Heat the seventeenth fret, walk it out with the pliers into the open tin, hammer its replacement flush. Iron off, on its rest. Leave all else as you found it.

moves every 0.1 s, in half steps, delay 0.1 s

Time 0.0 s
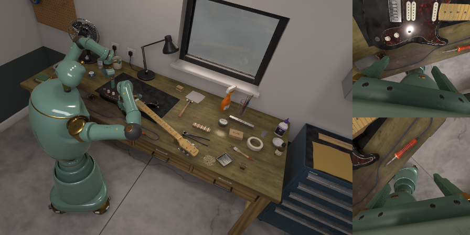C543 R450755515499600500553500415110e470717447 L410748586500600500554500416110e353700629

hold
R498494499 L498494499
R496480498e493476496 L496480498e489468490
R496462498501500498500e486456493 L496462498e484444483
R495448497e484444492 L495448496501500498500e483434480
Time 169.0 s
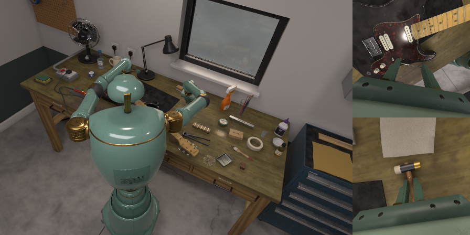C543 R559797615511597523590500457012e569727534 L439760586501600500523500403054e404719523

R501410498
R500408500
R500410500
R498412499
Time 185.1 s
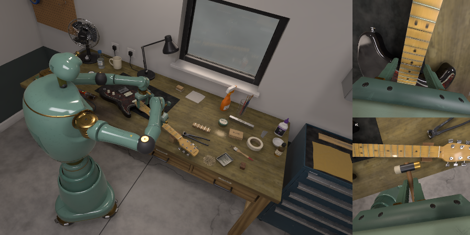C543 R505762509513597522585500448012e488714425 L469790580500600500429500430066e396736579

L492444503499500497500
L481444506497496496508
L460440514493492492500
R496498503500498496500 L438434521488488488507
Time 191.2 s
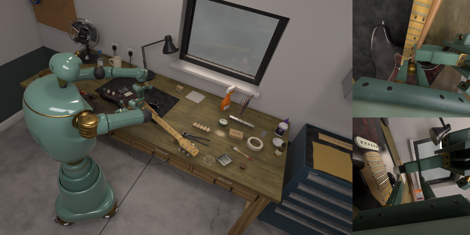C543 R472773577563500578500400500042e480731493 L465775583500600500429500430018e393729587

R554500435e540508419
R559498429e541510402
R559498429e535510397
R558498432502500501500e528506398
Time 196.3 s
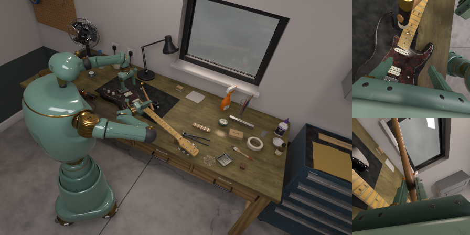C543 R487755551575494565511403478021e490738462 L444757589521597485442500419090e366728609

R515660469454498475500
R492416512523500511500e507480495
R488374521532502520500e512466490
R501578485477500489500e492518507
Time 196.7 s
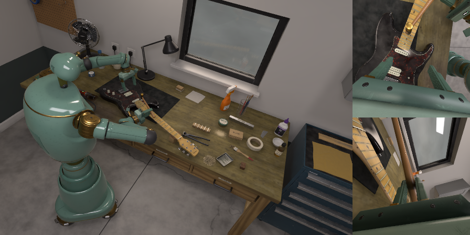C543 R488764550574496567506401487021e489740461 L445757589521597485442500419090e366729609

R509622478468498480500 L501500498
R497418512527500513500e508484493
R483302530555498534500e518448486
R480368513537492520500
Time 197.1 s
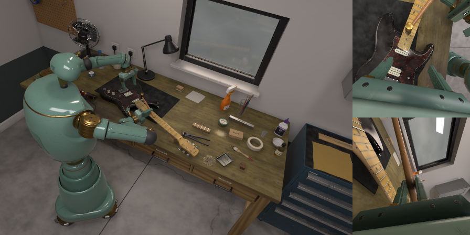C543 R489763550574496567508401486021e489740461 L445757589520597485442500419090e366729609

R497536487493492492500
R522708464443496466500e488544507
R516658472457498474500
R490420511524500514500e508478493
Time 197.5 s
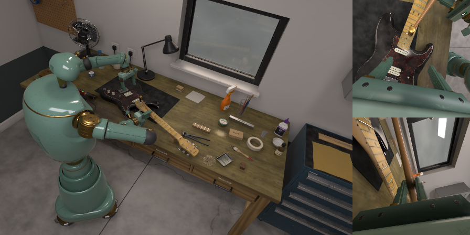C543 R489780546571500570498400502021e489740460 L445757589521597485442500419090e366728609

R487374518531502522500e511466487
R503580484475500488500e492520507
R511638477465498476500
R497456505516498508500e504490493
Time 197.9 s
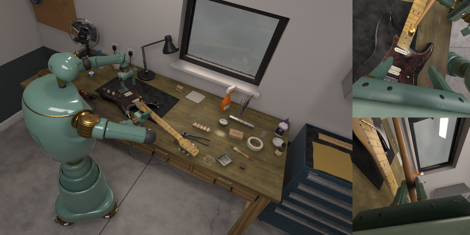C543 R489780546571501570498400503021e489739460 L444757589521597485442500419090e366728609

R490372515530502521500e514458485
R495452496502500501500
R506534483480500486500
R511536487
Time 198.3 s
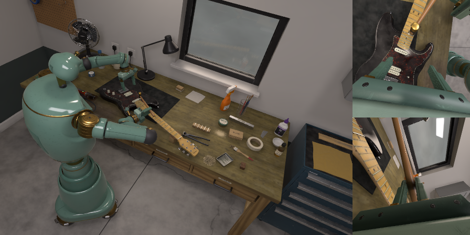C543 R488768547571498571502400496021e490736458 L444757589521597485442500419090e366728609

hold
hold
hold
hold
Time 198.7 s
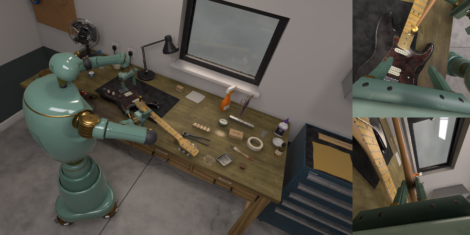C543 R489771546571500570500400500021e490737458 L444757589521597485442500419090e366728609

hold
hold
hold
R497464510514504507500
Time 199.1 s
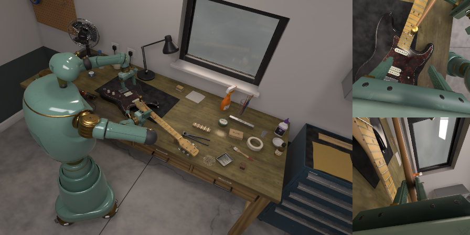C543 R489771546571500570500400500021e490737458 L444757589521597485442500419090e366728609

R494430522526510515500
R491416527531512518500e495508524
R494444522523512511500
R505592494478508489500e488534521
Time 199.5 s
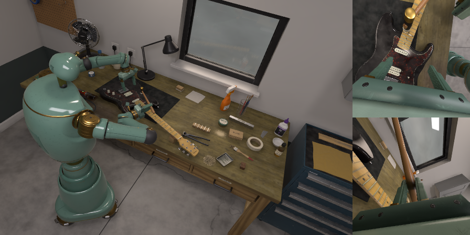C543 R488758551576495565509402482021e490738460 L444757589521597485442500419090e366728609

R514704467443502472500e481552515
R503548488487498491500e496512498
R487328527550500525500e512462495
R484314532552506526500e510466507
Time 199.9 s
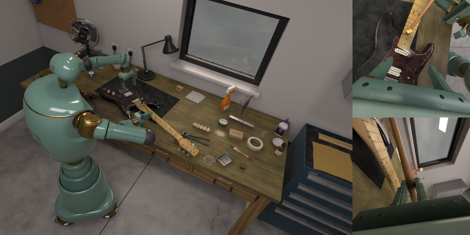C543 R490771549578498563503400493021e487745463 L445757589521597485442500419090e366729609

R494448513517508506500
R512630484464506482500e487540509
R518722462434502470500e480552508
R502550487486500493500e496512500
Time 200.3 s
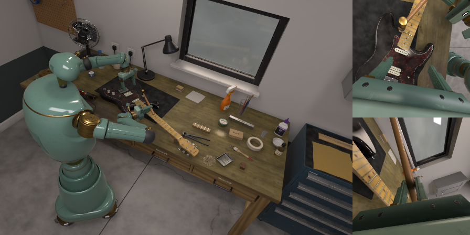C543 R490773550581499559502400496021e487743465 L444757589521597485442500419090e366728609

R486348524545500522500e512466495
R495456506510500507500e504486497
R509644473458500482500e487532505
R505544489490500493500e498512499
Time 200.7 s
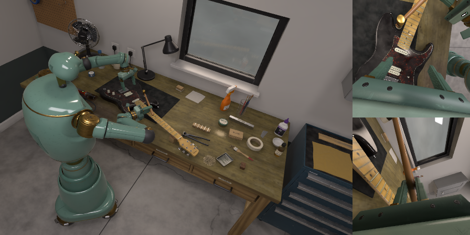C543 R489773550581500559502400496021e487743465 L444757589521597485442500419090e366728609

R490326529554500522500e513466500
R484314532553504524500e509468509
R492442512517508506500e495504515
R509630482464506482500e486538506
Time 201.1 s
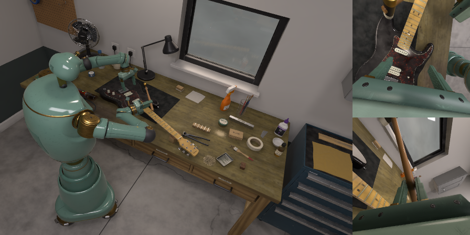C543 R488754553582495557510403477021e488742466 L444757589521597485442500419090e366728609

R518724464435502475500e480550504
R503550488486500493500e496510498
R487352522545500518500e513468497
R493452505513500509500e506486496
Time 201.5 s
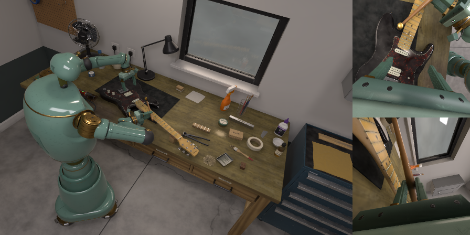C543 R490771551583498556501400494021e485748467 L445757589521597485442500419090e366729609

R508648470455500482500e486534502
R507566486482498491500e495516497
R496380518537500516500e512474495
R493390510525500512500
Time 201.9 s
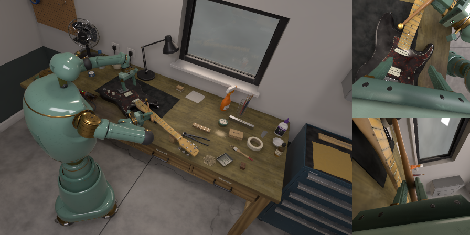C543 R490775550583499556501400498021e485749467 L445757589521597485442500419090e366729609

R498504486487500494500
R505544480478500489500
hold
hold
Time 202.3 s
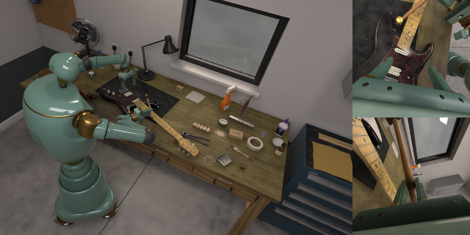C543 R490772549583500556500400501020e487746465 L445757589521597485442500419090e366729609

hold
hold
hold
R497466510518496504500
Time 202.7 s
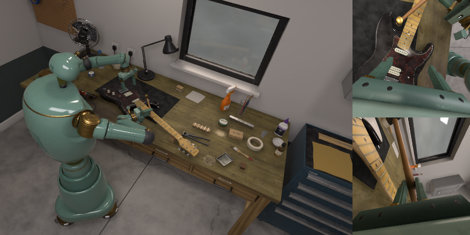C543 R490771549583501556500400501020e487746465 L444757589521597485442500419090e366728609

R493432519533492510500e508478502
R491414522539490512500e509472504
R494444517529492510500
R503592490481494493500e494516499
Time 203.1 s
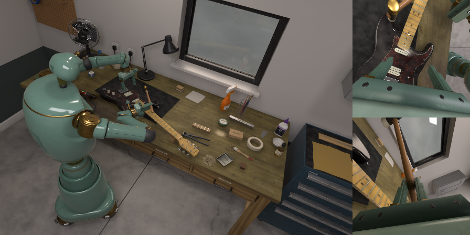C543 R488758553580493560507402480020e488742465 L444757589521597485442500419090e366729609

R510704465442498478500e485542504
R503546488487500494500e496510498
R490352524545500518500e512470495
R495456506511500505500e504488495
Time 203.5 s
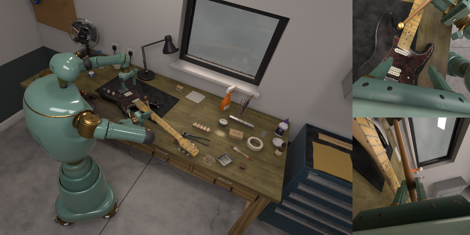C543 R490771551579497561503401490021e486746466 L445757589521597485442500419090e366729609

R505644471455500482500e488532505
R504538491490498493500e498508499
R491328527554498522500e513462495
R486314524555496525500e516452490
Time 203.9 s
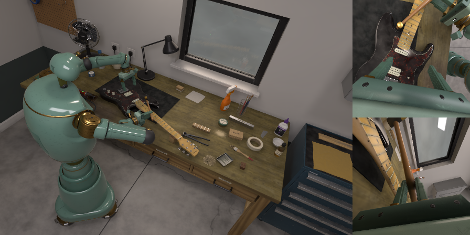C543 R490771552579496562503400491021e487746466 L445757589521597485442500419090e366729609

R489442499518492504500e511474487
R507628472464494482500e498518490
R518720460435498473500e486546502
R503550490485498495500e497512496
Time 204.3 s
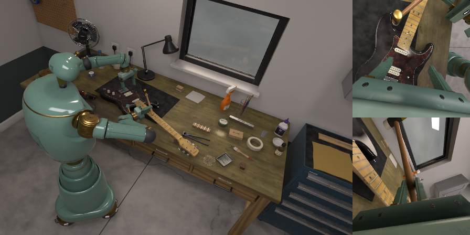C543 R489773550576497565503400493020e488741464 L444757589521597485442500419090e366729609

R488348525546500520500e512466493
R493454505513500506500e504486495
R507644472458500482500e488534507
R504538491491500496500e498510499
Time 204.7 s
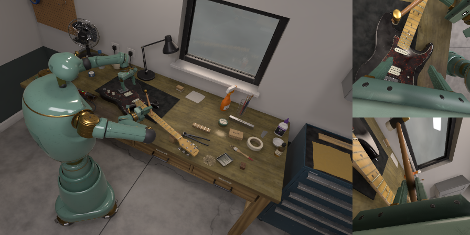C543 R489773550576498565503400493020e488741464 L444757589521597485442500419090e366728609

R491328527553500524500e514462494
R483312525555494525500
R487442498517490506500
R509626473465492481500e496516489
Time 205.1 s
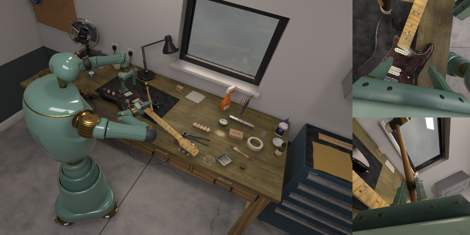C543 R487755553575492566512404475020e490738463 L444757589521597485442500419090e366728609

R519720460437498469500e486546506
R503548488486500493500e497510501
R487352522542500523500e512464490
R495452506512500508500e505484494
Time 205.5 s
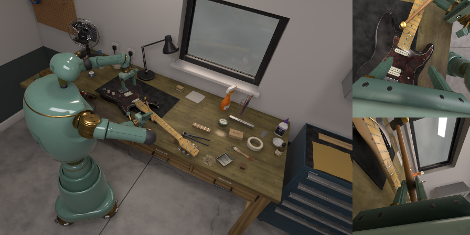C543 R489772550573497568503400492021e488742462 L445757589521597485442500419090e366729609

R507640472459500480500e488536510
R504536491492500494500e497512501
R489326528552500526500e514458489
R481310526553494528500
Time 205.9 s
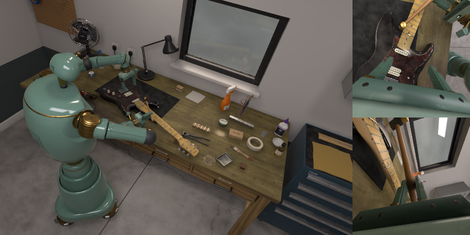C543 R490771550573497568504401490021e488742462 L445757589520597485442500419090e366729609

R487446500517490506500
R511628474466492479500e496520494
R524724460436496466500e488546512
R505550489486500493500e497510501
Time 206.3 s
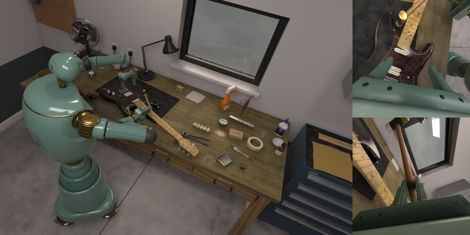C543 R489773548569497572503400493020e490737459 L444757589521597485442500419090e366728609

R484348523543502526500e511464487
R491452505512500508500e503486495
R509646473460498478500e489538513
R506538492492500494500e497512501
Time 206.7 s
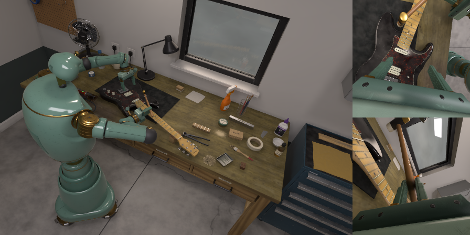C543 R488773548569498572503400494021e490736459 L444757589521597485442500419090e366728609

R489330528549500528500e512460486
R479312525550496529500e514448480
R485446499517490506500e506478483
R511630474467492477500e496522498
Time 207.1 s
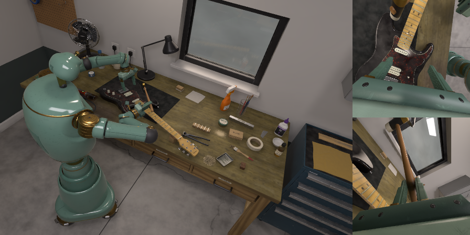C543 R486754551568492573514404476020e491733458 L444757589521597485442500419090e366728609

R524724460440498464500e488552516
R504550491487500494500e496514503
R484348523542500527500e511460483
R493450505510500507500e504484491
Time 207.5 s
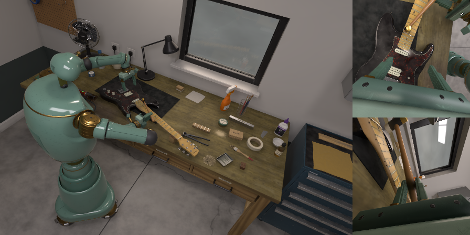C543 R489771548566497575505401491021e490738459 L445757589521597485442500419090e366729609

R510652471457500474500e488548512
R509576487482500487500e492536494
R492384516534500521500e506482474
R488386510523500516500
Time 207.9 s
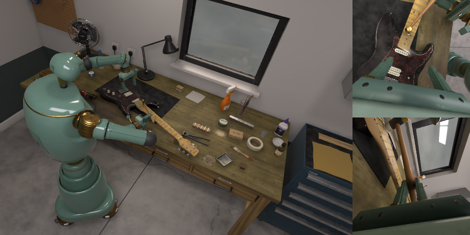C543 R489776547566498575502400495020e489740458 L445757589520597485442500419090e366729609

R500500487488500492500
R510546485480500486500
R508524493
hold
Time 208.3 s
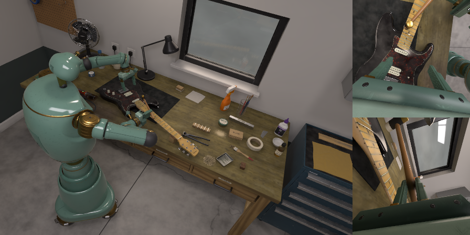C543 R489771546566499575501400497020e490736454 L445757589521597485442500419090e366729609

hold
hold
hold
L537504485507506508485
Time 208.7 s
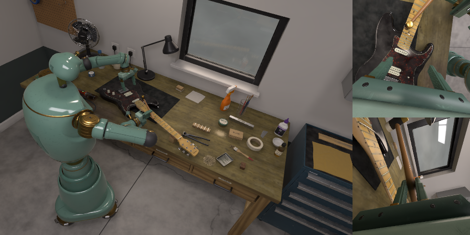C543 R489771546566499575501400497020e490737454 L444757589521597485442500419090e366728609

L570508470514514516471
L590508462517518520500
L587510463517516520491
L571516468515514514500
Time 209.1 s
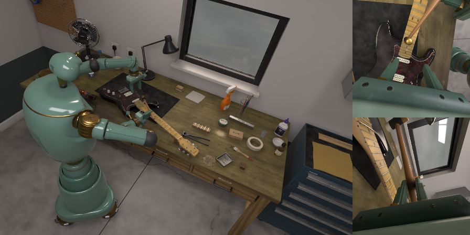C543 R489772546566499575501400497020e490737454 L459759583508599492434500425053e382724599

L554524475513512511500
L533534487508508506500
L516540495505504503500
L505546498
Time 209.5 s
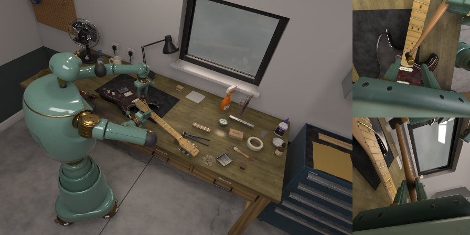C543 R489771546566499575501400497020e490737454 L469765579500600499429499430052e397721582

L501544498
L498528499
hold
hold
